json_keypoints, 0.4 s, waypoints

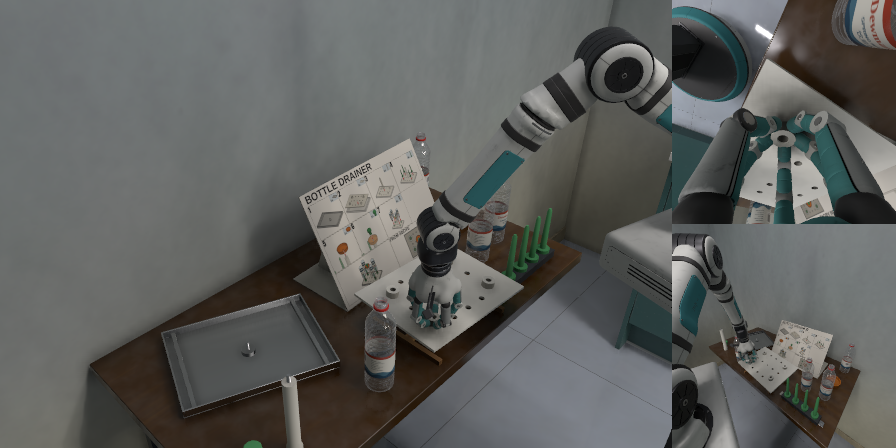R 347 458 96, 9 -9 -99, 99 -12 10, 23, tips 0 -18 145, 17 -4 145, 10 16 146, -12 18 147, -20 -6 147. Base. Camera -458 1098 997, 75 -38 -54, -47 -88 -2
{"arm": {"points": [336.7, 469.0, 214.9, 325.7, 460.8, 93.7, 368.5, 455.8, 97.9], "thumb": [0.0, -18.3, 145.2], "index": [17.2, -4.0, 144.8], "middle": [10.2, 16.4, 145.8], "ring": [-12.2, 17.7, 147.2], "little": [-19.8, -5.8, 146.8]}, "base": [0.0, 0.0, 0.000]}

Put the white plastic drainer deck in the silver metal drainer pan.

{"arm": {"points": [393.7, 477.2, 368.0, 383.5, 464.8, 248.3, 408.3, 451.2, 250.9], "thumb": [-1.0, -0.2, 135.1], "index": [-8.8, -1.0, 128.8], "middle": [-5.4, -8.8, 125.8], "ring": [6.3, -10.4, 123.4], "little": [11.2, 5.2, 123.8]}}
